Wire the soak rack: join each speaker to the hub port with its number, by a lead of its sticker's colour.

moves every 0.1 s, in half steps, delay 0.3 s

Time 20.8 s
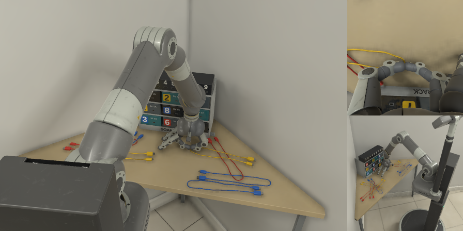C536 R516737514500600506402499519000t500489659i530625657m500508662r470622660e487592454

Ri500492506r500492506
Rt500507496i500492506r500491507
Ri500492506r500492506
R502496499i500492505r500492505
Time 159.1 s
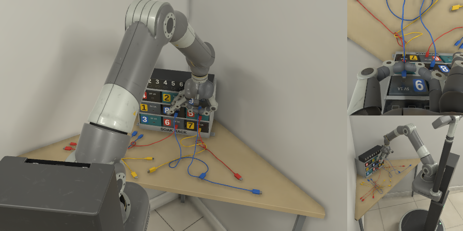C536 R524694521502599514403499523000t500488659i530617663m500507661r470613666e486570439

R503500510i500499500m500482488r500498501
R502500508
R501500506t500512492m500481487r500498501
R501500506502498499500t500513492i500496503m500480486
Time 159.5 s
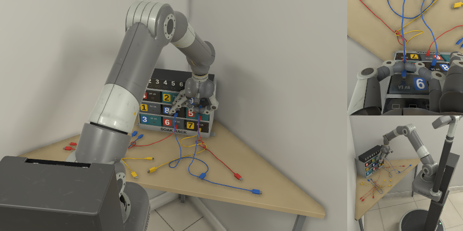C536 R525694523503599513403500523000t500488659i530614666m500507661r470611667e486572441

R501498506502496499500
R500494504503494501500t500514491i500495503m500479485r500498501
R500490504503492501500m500478484r500498502
R500486504504492498500
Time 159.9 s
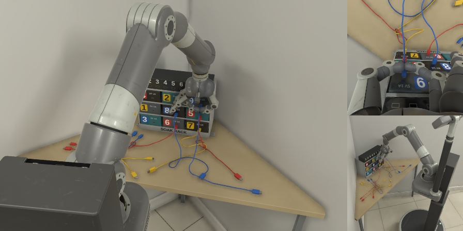C536 R525695524503599514402500522000t500488659i530612667m500507661r470609668e486572441

R498484505504492498500i500499501r500498501
R498482508504492500500
R499482512t500515490i500498501m500476483
R503488514504496498500t500516489m500475482
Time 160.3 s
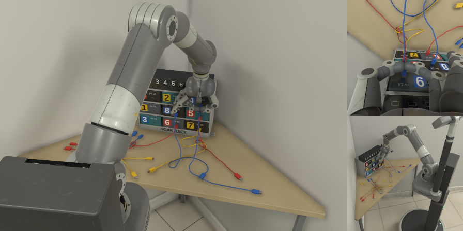C536 R525694524503599515401500517000t500488659i530607670m500507661r470608670e487571439

R501490520t500517488i500498501r500499501
R502488524m500474481
R502490524t500518487i500499501m500473480r500498501
R502490521
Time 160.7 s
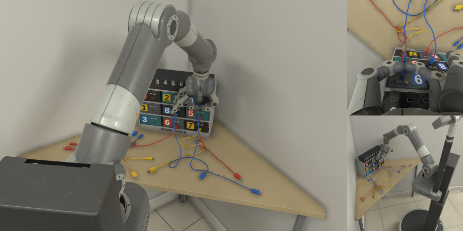C536 R525692525502599516401500513000t500488659i530605671m500507662r470606670e488571439

Rt500519487i500498501m500472479r500498501
hold
Rt500520486i500498501m500471477r500498501
R501494515t500517487i500501499m500474480r500501500
